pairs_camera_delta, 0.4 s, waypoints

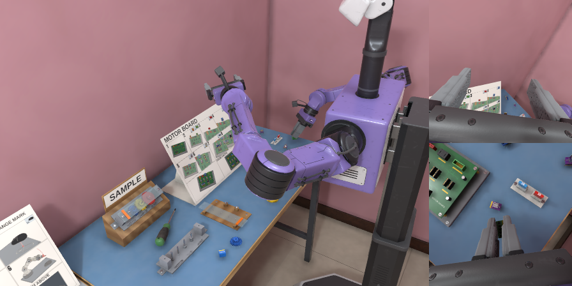R 389 -42 1844, -47 80 36, -18 -49 85, 12. L 24 -202 1296, -20 -43 88, 95 -30 7, 94. Base. Camera 987, -4 -86 -51

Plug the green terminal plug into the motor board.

R: position x=-30 y=-1 z=-21 rotation rx=+1.6 ry=+25.2 rz=+15.3 grip=-5 | L: position x=+0 y=+0 z=+0 | base forward=+0 left=+0 turn_left=+0.0
